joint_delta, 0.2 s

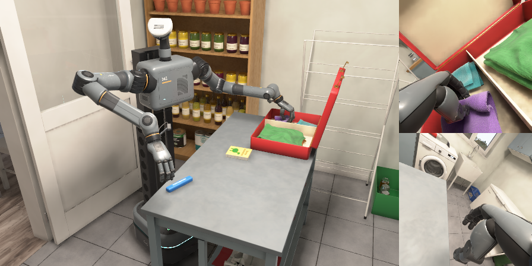R joints 75 101 -95 122 53 -42 69, 563 -384 986, 0 0 -100, 98 -19 0, 57, tips 17 10 124, 27 83 125, 6 83 125, -16 83 121. L joints -23 47 25 95 46 -53 10, 394 671 846, 4 1 -100, -89 -46 -4, 7, tips 9 -34 122, 24 -56 124, 6 -60 125, -14 -58 122. Torso joints 673. Base. Camera 1565 -1035 1748, -69 58 -44, 65 76 -2

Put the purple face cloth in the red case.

R500500500500500500500501t500500500i500500500m500500500r500500500 L505494496491497516494493t511469487i499513493m500510496r500506498 B500500500
